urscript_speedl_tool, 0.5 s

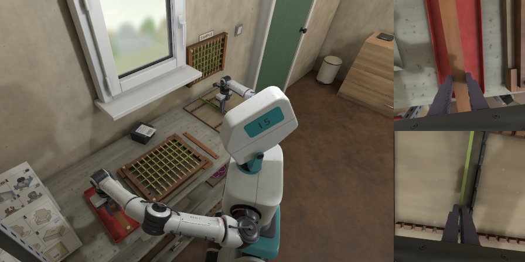R 214 1105 1367, -1 100 0, 70 0 71, 5. L -359 1036 527, 0 100 0, 71 0 71, 29. Base. Camera 1147, 2 69 72, 100 -2 0

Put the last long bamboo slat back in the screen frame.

speedl(in_tool([-0.038, -0.119, -0.086, 0.00, 0.01, -0.31]), a=5) # right
rq_move(254) # right
speedl(in_tool([0.000, 0.000, 0.000, 0.00, 0.00, 0.00]), a=5) # left
rq_move(254) # left
set_base([0.000, 0.000, 0.000])
